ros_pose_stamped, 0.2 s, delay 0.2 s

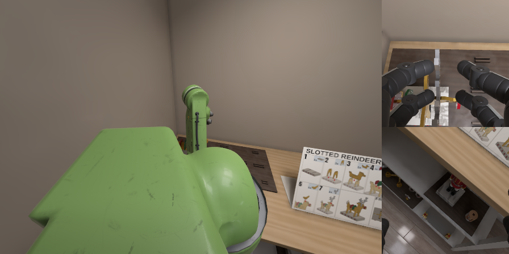R 623 -12 141, -9 78 -62, 89 34 29, 126, tips 18 -74 147, 18 74 147, -18 74 147, -18 -74 147. L 139 696 330, 22 66 -71, 95 -32 -1, 23, tips 19 19 147, 18 -20 146, -18 -20 147, -18 20 147. Base. Head 86 33. Camera 38 91 683, 6 83 -55, 100 -7 0
right_pose: {position: {x: 0.6231, y: -0.0119, z: 0.1408}, orientation: {x: -0.460, y: -0.775, z: -0.346, w: 0.263}}
right_gripper: {position: 0.1261}
right_thumb: {thumb_x: 0.0184, thumb_y: -0.0738, thumb_z: 0.1467}
right_index: {index_x: 0.0184, index_y: 0.0737, index_z: 0.1467}
right_middle: {middle_x: -0.0184, middle_y: 0.0737, middle_z: 0.1467}
right_ring: {ring_x: -0.0184, ring_y: -0.0737, ring_z: 0.1467}
left_pose: {position: {x: 0.1387, y: 0.6959, z: 0.3299}, orientation: {x: -0.753, y: -0.538, z: -0.304, w: 0.224}}
left_gripper: {position: 0.0230}
left_thumb: {thumb_x: 0.0186, thumb_y: 0.0194, thumb_z: 0.1465}
left_index: {index_x: 0.0184, index_y: -0.0196, index_z: 0.1463}
left_middle: {middle_x: -0.0184, middle_y: -0.0196, middle_z: 0.1465}
left_ring: {ring_x: -0.0184, ring_y: 0.0197, ring_z: 0.1468}
base: {forward: 0.0000, left: 0.0000, turn_left: 0.000}
head: {pan: 1.500, tilt: 0.581}

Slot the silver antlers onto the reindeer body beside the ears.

right_pose: {position: {x: 0.6236, y: -0.0120, z: 0.1408}, orientation: {x: -0.460, y: -0.775, z: -0.345, w: 0.263}}
left_pose: {position: {x: 0.2111, y: 0.6696, z: 0.3501}, orientation: {x: -0.754, y: -0.538, z: -0.304, w: 0.223}}
left_gripper: {position: 0.0234}
left_thumb: {thumb_x: 0.0186, thumb_y: 0.0192, thumb_z: 0.1467}
left_index: {index_x: 0.0184, index_y: -0.0191, index_z: 0.1463}
left_middle: {middle_x: -0.0184, middle_y: -0.0198, middle_z: 0.1465}
left_ring: {ring_x: -0.0184, ring_y: 0.0199, ring_z: 0.1468}
base: {forward: 0.0000, left: 0.0001, turn_left: 0.000}
head: {pan: 1.497, tilt: 0.582}
